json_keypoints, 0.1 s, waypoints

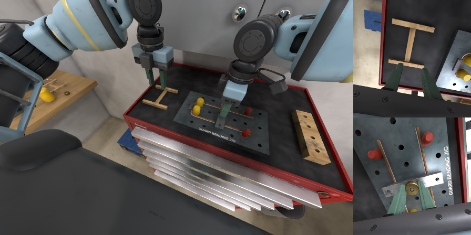R 497 -22 53, 0 0 -100, -100 9 0, 26. L 497 224 94, 1 0 -100, -5 -100 0, 38. Base. Camera 186 28 343, 59 23 -77, 37 -93 0
{"right": {"points": [497.1, -22.2, 172.9, 520.2, -24.4, 52.9, 474.2, -20.0, 52.8]}, "left": {"points": [496.4, 224.4, 214.0, 495.7, 195.2, 94.1, 498.5, 253.0, 94.0]}, "base": [0.0, 0.0, 0.000]}

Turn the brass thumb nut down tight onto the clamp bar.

{"right": {"points": [496.4, -22.3, 173.8, 525.0, -24.9, 53.9, 468.0, -19.7, 53.8]}, "left": {"points": [494.6, 223.9, 214.0, 495.3, 194.6, 94.1, 498.1, 252.4, 94.0]}}
